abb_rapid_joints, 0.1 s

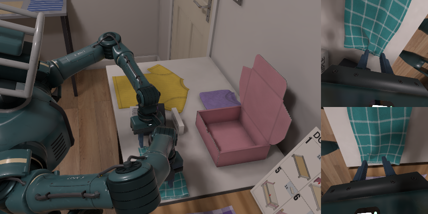R joints 119 30 -126 109 -71 65 -32, 423 -128 41, 1 -1 -100, 99 15 1, 42. L joints 102 28 -104 107 100 -79 -6, 411 72 43, -2 -1 -100, -99 -14 2, 32. Torso joints 252. Base. Camera 249 -710 830, 20 76 -61, 97 -23 3
T_ROB_R: MoveAbsJ [119.5,29.8,-125.9,109.4,-71.4,64.6,-31.5], vmax, fine, tool0;
T_ROB_R: g_MoveTo 42.0;
T_ROB_L: MoveAbsJ [102.4,27.8,-103.8,106.6,99.5,-79.2,-5.7], vmax, fine, tool0;
T_ROB_L: g_MoveTo 32.1;
Set_torso [252.4];
Set_base [0.0,0.0,0.0];

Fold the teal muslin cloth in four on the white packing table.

T_ROB_R: MoveAbsJ [120.7,30.3,-125.0,111.3,-72.7,65.3,-35.4], vmax, fine, tool0;
T_ROB_L: MoveAbsJ [103.4,27.4,-103.1,105.0,100.9,-80.4,-0.8], vmax, fine, tool0;
